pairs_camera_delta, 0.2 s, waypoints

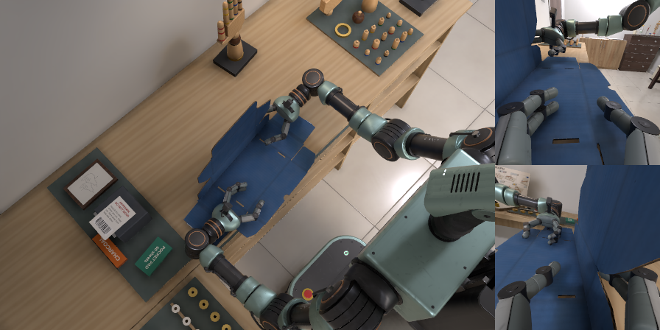R 43 -100 1481, -72 69 -3, -69 -72 3, 53, tips 0 -34 145, 12 36 146, -12 36 146. L 11 95 1447, 67 -56 49, 73 63 -27, 57, tips 0 38 145, 12 -37 146, -12 -36 147. Base. Camera 1402, -1 -37 -93

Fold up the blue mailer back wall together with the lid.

R: position x=+0 y=+14 z=+41 rotation rx=+8.5 ry=-1.9 rz=-1.7 grip=+7 thumb thumb_x=+0 thumb_y=-6 thumb_z=+0 index index_x=+0 index_y=+2 index_z=+0 middle middle_x=+0 middle_y=+2 middle_z=+0 | L: position x=+6 y=+6 z=+12 rotation rx=-3.3 ry=+2.0 rz=+0.8 grip=-1 thumb thumb_x=+0 thumb_y=+0 thumb_z=+0 index index_x=+0 index_y=+0 index_z=+0 middle middle_x=+0 middle_y=+3 middle_z=+0 | base forward=+0 left=+0 turn_left=+0.0
